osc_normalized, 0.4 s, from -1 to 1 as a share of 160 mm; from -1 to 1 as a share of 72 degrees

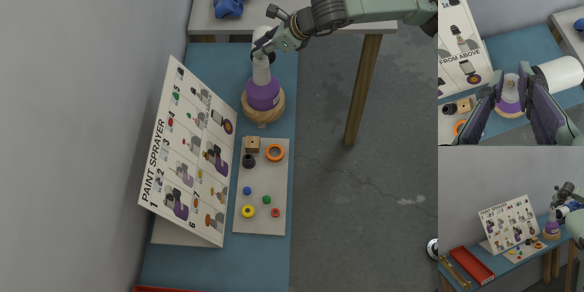R 809 -17 258, 68 7 -73, 10 -99 0, 20. Base. Camera 380 692 1143, 36 -39 -85, -85 -52 -12

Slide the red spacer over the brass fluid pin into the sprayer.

[-0.042, 0.071, 0.175, 0.002, 0.005, -0.007, 0.37, 0.000, 0.000, 0.000]
